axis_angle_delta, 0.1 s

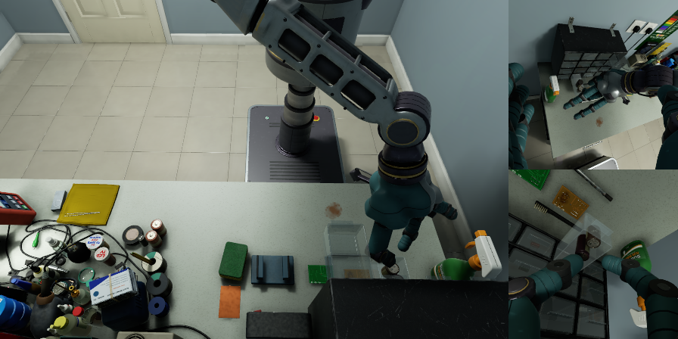R 860 137 929, 32 23 -92, -63 77 -3, 28, tips 0 -31 231, 37 162 208, 0 26 233, -37 163 208. L 714 335 1324, 66 -47 -58, -27 -88 39, 202, tips 0 120 232, 37 -117 234, 0 -117 234, -37 -117 234. Camera 1118 -192 1628, -57 -2 -82, -2 100 -1

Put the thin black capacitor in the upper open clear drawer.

right position: -2.9 -1.2 0.1; rotation: -0.59 0.18 0.79 7.6; gripper: 1.9; thumb: 0.0 0.5 -0.1; index: 0.0 -0.4 0.3; middle: 0.0 -0.8 -0.2; ring: 0.0 -0.4 0.4
left position: 0.0 0.0 0.0; rotation: 0.93 0.15 0.34 0.1; index: 0.0 0.0 0.0; middle: 0.0 0.0 0.0; ring: 0.0 0.0 0.0
